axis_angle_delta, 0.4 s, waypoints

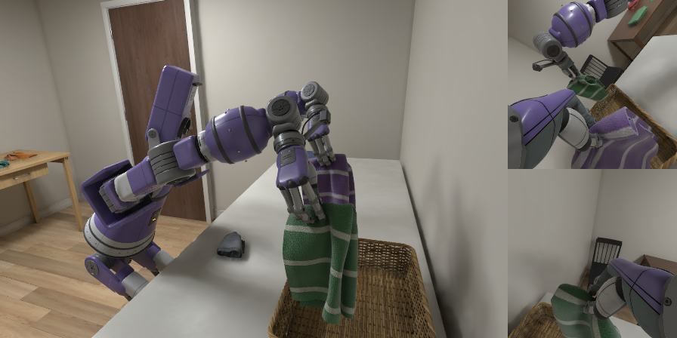R 708 -338 1131, 41 -4 -91, -2 -100 3, 6, tips 16 31 125, 22 52 126, 1 52 126, -12 47 120. L 674 1 1136, 35 -9 -93, 3 100 -8, 8, tips 16 -28 126, 22 -52 126, 5 -51 127, -12 -49 120. Base. Camera 790 -875 1393, -34 89 -30, 94 34 -5

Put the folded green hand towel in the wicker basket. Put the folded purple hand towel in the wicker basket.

right position: 0.5 0.0 -0.4; rotation: 0.25 0.97 0.00 0.3; gripper: 0.1; thumb: 0.4 4.6 -2.3; index: -0.4 -2.8 -1.5; middle: 0.3 -1.3 -0.7; ring: 0.0 -0.2 -0.1
left position: 0.9 0.0 -0.6; rotation: 0.00 1.00 -0.05 0.6; gripper: 0.0; thumb: 0.5 -4.9 -2.4; index: -0.3 2.7 -1.4; middle: 0.0 1.6 -0.9; ring: 0.0 0.3 -0.1
base: 7.2 0.0 0.0
